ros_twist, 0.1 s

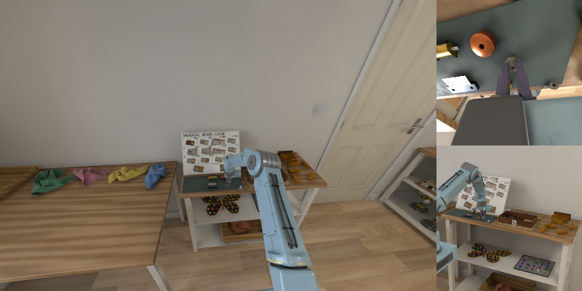R 736 39 824, 21 0 -98, 2 -100 0, 10. Base. Camera 30 176 1534, 85 -8 -52, -10 -100 0

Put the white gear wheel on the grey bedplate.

twist: {linear: {x: 0.003, y: -0.035, z: 0.137}, angular: {x: 0.00, y: 0.00, z: 0.08}}
gripper: {position: 0.006}
cmd_vel: {linear: {x: 0.000, y: 0.000}, angular: {z: 0.00}}
